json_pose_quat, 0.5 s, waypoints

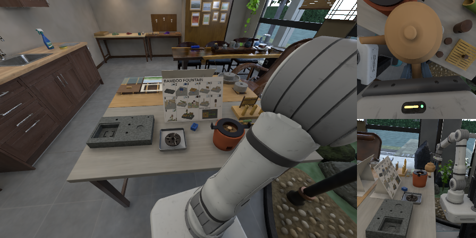R 180 -381 156, 13 5 -99, 36 -93 0, 23. Base. Camera 4 128 606, 71 -19 -68, -27 -96 0
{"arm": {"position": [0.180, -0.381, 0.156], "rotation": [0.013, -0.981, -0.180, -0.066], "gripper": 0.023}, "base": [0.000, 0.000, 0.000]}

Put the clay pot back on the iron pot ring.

{"arm": {"position": [0.250, -0.322, 0.209], "rotation": [0.017, -0.981, -0.179, -0.077], "gripper": 0.000}}
